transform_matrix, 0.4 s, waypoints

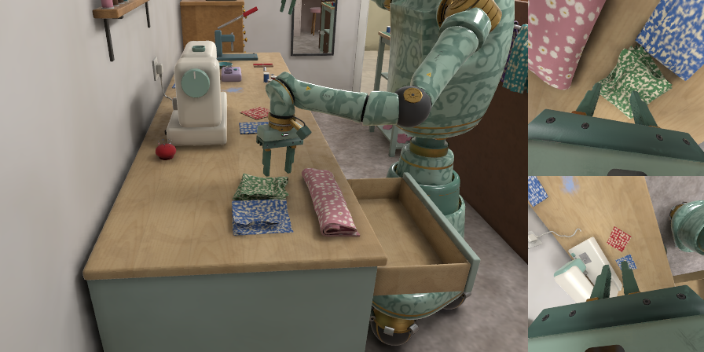R 465 -319 512, 26 -2 -97, -94 24 -26, 20. L 556 316 188, 6 -1 -100, 94 34 6, 52. Base. Camera 664 1324 686, -6 -89 -46, -100 7 0
right matrix: -0.237 -0.936 0.261 0.465 -0.970 0.241 -0.018 -0.319 -0.046 -0.258 -0.965 0.512; gripper: 0.020
left matrix: -0.341 0.938 0.063 0.556 0.940 0.342 -0.007 0.316 -0.028 0.057 -0.998 0.188; gripper: 0.052
base: 0.000 0.000 0.000

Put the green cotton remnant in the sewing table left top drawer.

left matrix: -0.747 0.662 0.062 0.569 0.663 0.748 -0.002 0.301 -0.047 0.040 -0.998 0.192
